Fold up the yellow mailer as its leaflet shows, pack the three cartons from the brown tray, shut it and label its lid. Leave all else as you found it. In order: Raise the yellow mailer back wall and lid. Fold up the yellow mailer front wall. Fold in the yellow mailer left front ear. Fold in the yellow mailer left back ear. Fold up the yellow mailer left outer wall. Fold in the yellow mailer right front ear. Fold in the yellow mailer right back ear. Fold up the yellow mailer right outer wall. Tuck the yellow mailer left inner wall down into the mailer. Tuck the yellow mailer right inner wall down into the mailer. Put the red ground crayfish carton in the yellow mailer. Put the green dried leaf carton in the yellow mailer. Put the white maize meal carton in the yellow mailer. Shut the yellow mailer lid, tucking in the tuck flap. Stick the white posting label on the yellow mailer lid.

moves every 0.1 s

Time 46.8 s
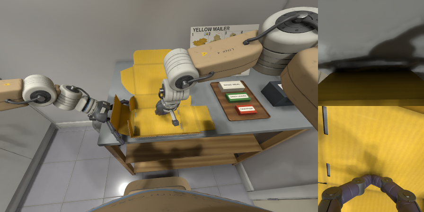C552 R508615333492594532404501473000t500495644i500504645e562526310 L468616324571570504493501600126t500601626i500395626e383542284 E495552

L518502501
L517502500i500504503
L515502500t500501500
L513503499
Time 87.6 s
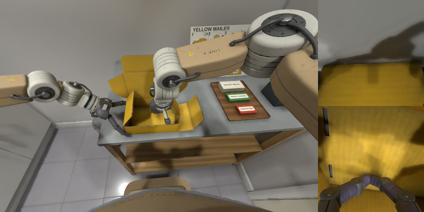C552 R502615335493594532402501478000t500492644i500503645e555527309 L469615327571570503496500600126t500580642i500421642e386540286 E495552

R499496496t500476502i500529502 Lt500468509i500546509
R500488497500498501500t500475502i500531502 Li500547509
R500479495501488501500t500479501e511484500 L502499497500501501500
R500473491501477501500t500491500i500511500e519479500 L501499498
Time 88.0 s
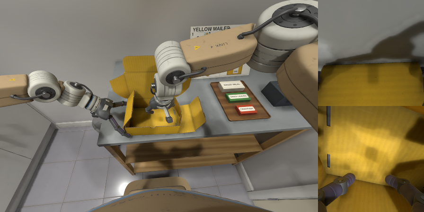C552 R502609333489594532406500467050t500465646i500532647e557524308 L470615325571571502498500600126t500579643i500420642e386540285 E495552

R499470489501468501500t500498500e527479500
R499470489501464501500e529482499
R497472491500463501500e527484498
R496475493499462502500 L500499499
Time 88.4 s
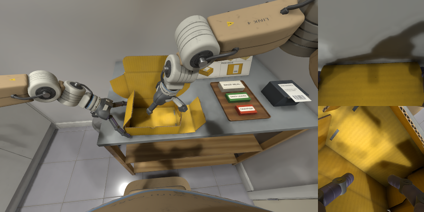C552 R500597329473594522434499425053t500465646i500534647e568515308 L469615326571571502498500600126t500579643i500421642e386540286 E495552

R495478495500462503500
R495479495501462504500
R495479495502463506500 Lt500470508i500549509
R492478495503464507500
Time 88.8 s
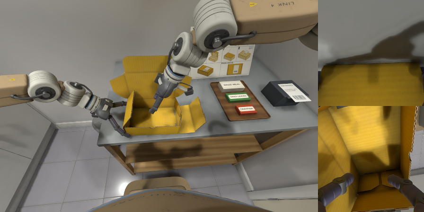C552 R497589327459591505484498401053t500465646i500534647e576512307 L469615326571571502498500600126t500579643i500421642e386540286 E495552

R481475495503473507500
R469473496502485507500
R463475496500494505500
R463478496500498504500
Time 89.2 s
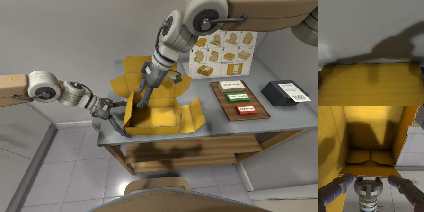C552 R485579325452588498504500400053t500465646i500534647e570510306 L469615326571571502498500600126t500579643i500421642e386540286 E495552

R463487497e467494495
R464497497e464500495
R471506498e470506497
R482512498e481511500
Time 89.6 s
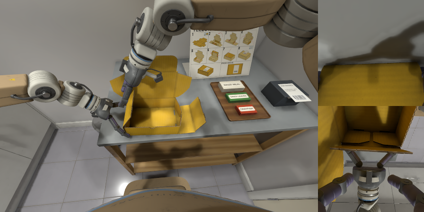C552 R469578325451587497505500400053t500465646i500534647e557509304 L469615326571571502498500600126t500579643i500421642e386540286 E495552

R496517499500501502500
R508520500500501503500
R521520501500500504500 Lt500471508i500550509
R530519501500500505500
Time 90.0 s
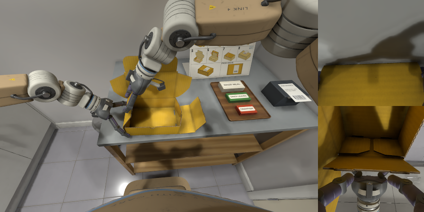C552 R473586325447585497504500400053t500465646i500534647e561515307 L470615326571571502498500600126t500579643i500421642e386539286 E495552

R528520501500500507500
R521522501500500508500
R513525500500500509500
R509527500499500509500
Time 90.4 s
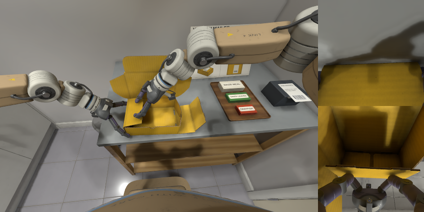C552 R481596326437578497504500400053t500465646i500534646e575525310 L469615326571571502498500600126t500579643i500421642e386539286 E495552

R505528499499500508500
R500528499500500507500
R495526499500500505500
R492523498
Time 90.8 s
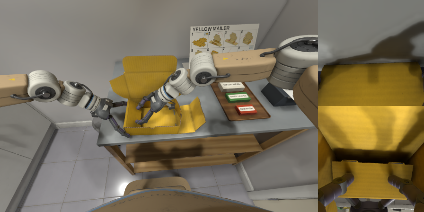C552 R480608326430572497504500400053t500465646i500535647e579537311 L469615326571571502498500600126t500579643i500421642e386539286 E495552

R489517498500500498500
R487512498500500496500e477502501 Lt500472508i500551508
R485507498501500495500e473498501
R483504497501500496500e473497500
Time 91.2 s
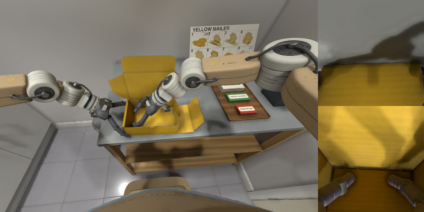C552 R475613326435576498504500400051t500466645i500534646e572539311 L468615326570571502497500600126t500580642i500421642e385540285 E495552

R482504497500500497500t500499501
R481503496 Lt500466509i500549508
R482502496t500498502i500502502
R485501496
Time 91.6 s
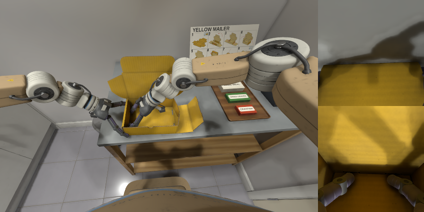C552 R471614326437577498503500400051t500466646i500534646e566538311 L468615326571571503497500600126t500579642i500421642e385540285 E495552

R491499497t500498501
R491498496
hold
Ri500503502
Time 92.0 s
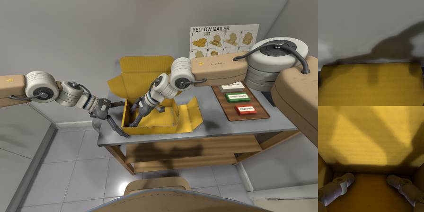C552 R471614326437578498503500400051t500465646i500533646e564538311 L467615326570571503497500600126t500579642i500421642e385540285 E495552

hold
hold
R501495496i500504501
R509490495500499500500
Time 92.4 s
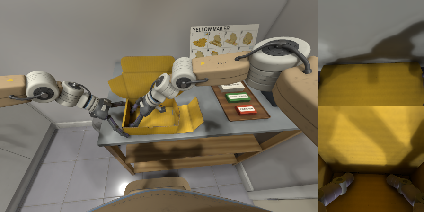C552 R472613326437577498503500400053t500464647i500534647e566538311 L468615326571571502497500600126t500579642i500421642e385540285 E495552

R510477495500499496500i500505501
R507466495500499491500i500501500
R500460495501499489500t500501499i500499499
R494462495501499489500i500498499
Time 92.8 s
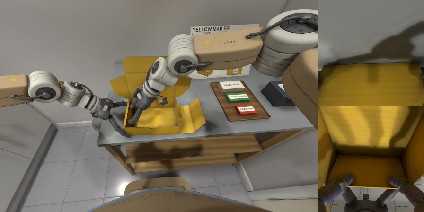C552 R474600324447585498504500400055t500464646i500536647e564527310 L469615326571571502498500600126t500579643i500421643e386540286 E495552

R489471496500500491500
R487482497500500494500
R491491498
hold
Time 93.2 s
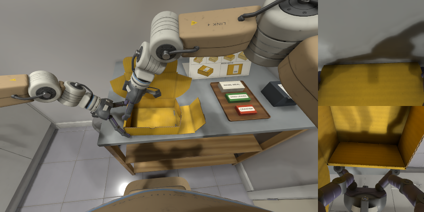C552 R469594323453588498504500400054t500465646i500535647e554519307 L470615326571571502498500600126t500579643i500421642e386540286 E495552

hold
hold
R502501497500502500500
R503504496500503500500
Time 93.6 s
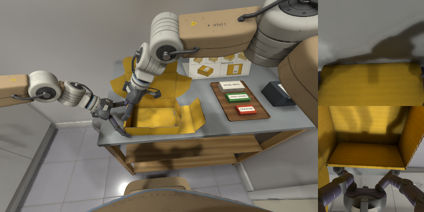C552 R470595323453588499503500400054t500465646i500535647e554519307 L469615326571571502498500600126t500579643i500421643e386540286 E495552

R503507497
R502509498
R502510499
R503509499
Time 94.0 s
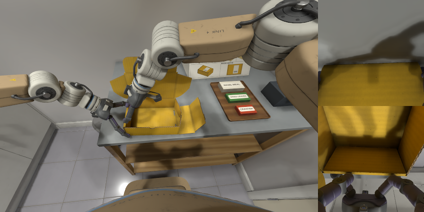C552 R470598323453588499502500400054t500465646i500535646e555522308 L469615326571571502498500600126t500579643i500421643e386540286 E495552

R504510499
R505512499
R504512499t500502500i500496500
Rt500506500i500491500
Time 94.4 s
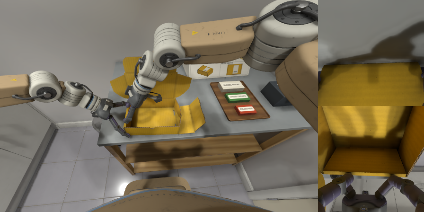C552 R470598323452588499502500400054t500465645i500535645e555522309 L469616326571571502498500600126t500580643i500421643e386540286 E495552

Rt500510499i500485499
R503509499t500511499i500484498
R503505499
R501501498t500508499i500491499
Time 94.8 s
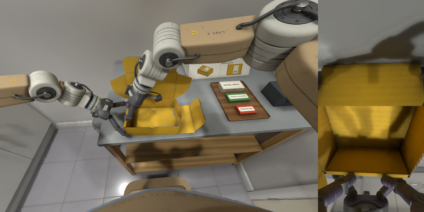C552 R470598324452588500502501400035t500470645i500522644e555522308 L469615326571571502498500600126t500579643i500421642e386540286 E495552

R501500496t500496501i500512503
R501500496t500493502
Rt500491502
Rt500493501i500509501
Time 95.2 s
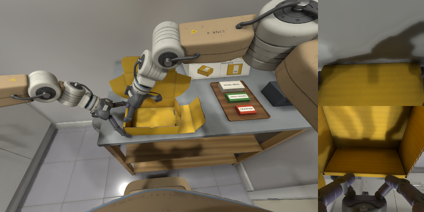C552 R470598323453588499502500400048t500466646i500530646e555522308 L469615326571571502498500600126t500579643i500421642e386540286 E495552

Ri500508501
R501500499t500492500i500512501
R500496499t500484499i500520500
R502490498t500484499i500521500
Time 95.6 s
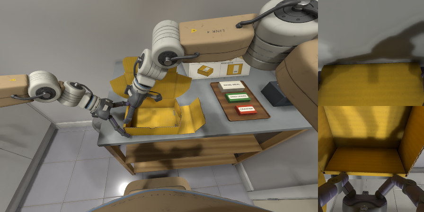C552 R470597323453588499502500400075t500453646i500545647e555522308 L469615326571571502498500600126t500579643i500421643e386540286 E495552

R515485499500500498500t500495500i500512500
R532482500500500495500t500503500i500499500e519481499
R548487501500500493500t500505500i500494500e528479499
R557493501500500491500t500503500i500494500
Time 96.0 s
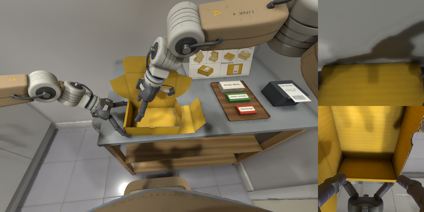C552 R485592323460592499501500400078t500453646i500548647e563515307 L469615326571571502498500600126t500579643i500421642e386540286 E495552

R561497501500499491500
R562498501500499491500
R563498501500500490500
R562500501500500490500
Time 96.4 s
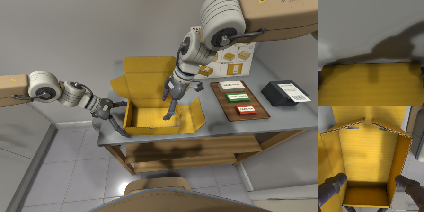C552 R511592324472596500502500400076t500454646i500546647e579510306 L469615326571571502498500600126t500579643i500421643e386540286 E495552

R559507503500500490500
R551516505500500491500
R534527505500500494500e508509501
R514533504500500497500
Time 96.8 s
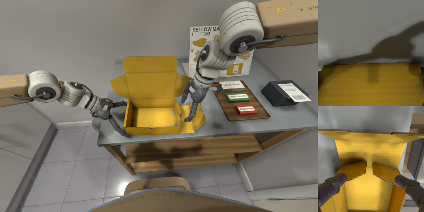C552 R529600326482598499502500400076t500454646i500546647e588510304 L469615326571571502498500600126t500579643i500421643e386539286 E495552

R498525502
R489512500
R484503499
R483500499
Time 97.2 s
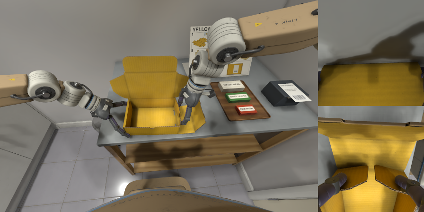C552 R524605326482598499502500400075t500454646i500546647e584514306 L469615326571571502498500600126t500579643i500421642e386539286 E495552

R483499499
R483499500500500500500t500502500i500491499
R483499500t500510500i500480498
R483500499t500517499i500474496
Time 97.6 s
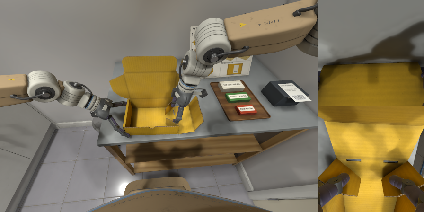C552 R517606327483598499502500400055t500461646i500532645e577515308 L469615326571571502498500600126t500579643i500421642e386539285 E495552

R485500499t500511499i500488499
R486499499t500501500i500503501
R486499499t500493500i500512502
R487500498t500491501i500513502
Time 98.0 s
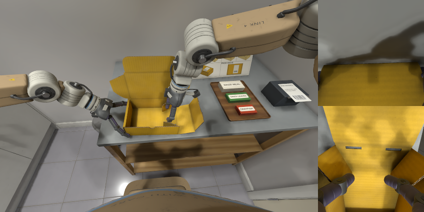C552 R512606327483598499502499400046t500466645i500528645e571516308 L469615326571571502498500600126t500579643i500421642e386540285 E495552

R491499499t500492501i500511501
R495499499i500508501
Rt500496500i500507500
Rt500497500
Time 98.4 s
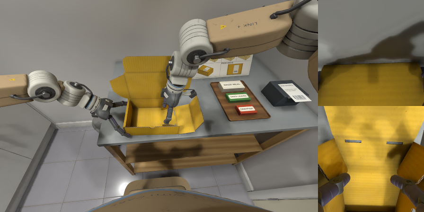C552 R509606327483598499502500400064t500458646i500539647e568516308 L469615326571571502498500600126t500579643i500421643e386540286 E495552

Rt500497500i500504500
Ri500504500
hold
Rt500498500
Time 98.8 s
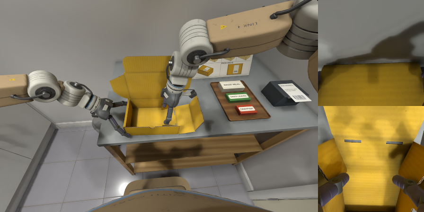C552 R509606327483598499502500400068t500457646i500542647e568516308 L469615326571571502498500600126t500579643i500421643e386540286 E495552

hold
Rt500511499i500488499
R504499499t500521497i500474496
R507499498t500528494i500462490
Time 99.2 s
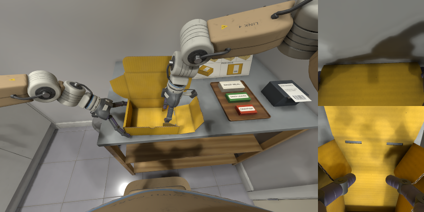C552 R509606327483598499502500400036t500473644i500525644e569516308 L469615326571571502498500600126t500579643i500421643e386540286 E495552

R512499498t500523493i500467488
R515499498t500507498i500489496
R517499498t500492503i500511505
R518499498t500483505i500525509
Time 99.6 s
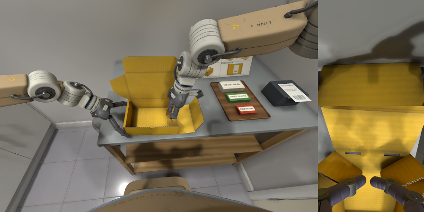C552 R515606326482598499502500400012t500482642i500510641e574516308 L469615326571571502498500600126t500579643i500421642e386539286 E495552

R519499499t500484504i500523507
R518498499
R517497499
R518494499
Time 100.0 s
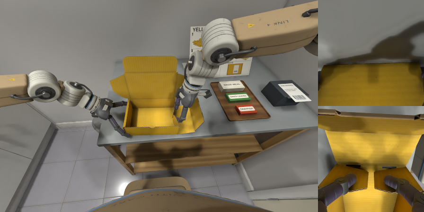C552 R523605326482598499502500400043t500469645i500529646e581515307 L469615326571571502498500600126t500579643i500421642e386540285 E495552

R518480498500501502500t500499501i500502501e521489493
R518465496499505506500t500496501i500506501e530482487
R525460495494518512500
R533462495489530516500
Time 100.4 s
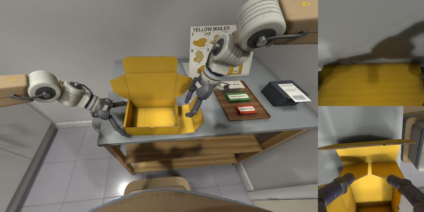C552 R532592325470595499484494401052t500465646i500533646e596510302 L469615326571571502498500600126t500579643i500421642e386540286 E495552

R538468495485537518500
R537475495482538519500
R534489495479539518500
R530502496476538516500
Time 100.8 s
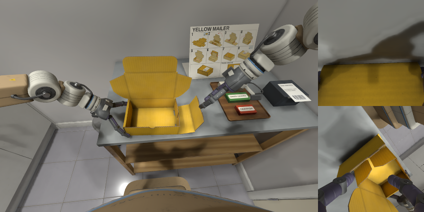C552 R546584323445584499441460430053t500465646i500534646e622518287 L469615326571571502498500600126t500579643i500421642e385540286 E495552

R528508497473536515500
R527510496471534515500
R526511496469532515500
R522514496469530515500e513518478
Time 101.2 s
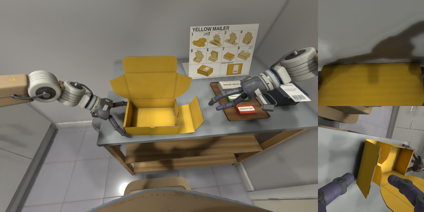C552 R556589322427568498433427489053t500465646i500534646e634530274 L469615326571571502498500600126t500579643i500421642e385540286 E495552

R513524497466529515500
R502532497465526515500
R496539497462525515500
R493537497463522514500
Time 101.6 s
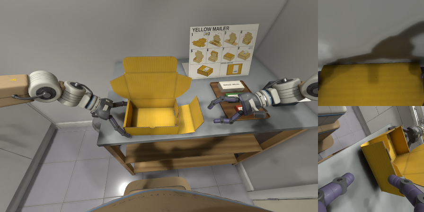C552 R557603321413549497457426551053t500465646i500534646e635539271 L469615326571571502498500600126t500579643i500421642e385540286 E495552

R486527496468518511500
R482514496477512507500
R486504497488506504500
R494500499496503501500
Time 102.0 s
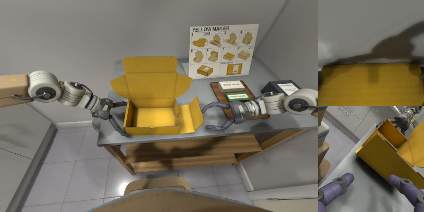C552 R552608320408539498473441576053t500465646i500534646e634547273 L469615326571571502498500600126t500579643i500421642e385540286 E495552

hold
hold
hold
hold
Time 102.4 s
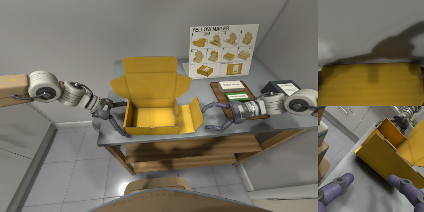C552 R552608320408539499473441576053t500465646i500534646e634547273 L469615326571571502498500600126t500579643i500421642e385540286 E495552

R498498499
R497498499
hold
hold
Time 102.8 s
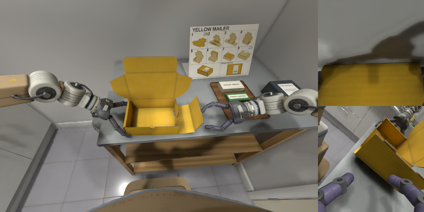C552 R551608321408539499473441576053t500465646i500534646e634547273 L469615326571571502498500600126t500579643i500421642e386540286 E495552

hold
R497500497
R493500496502500500500
R485494499511496502500
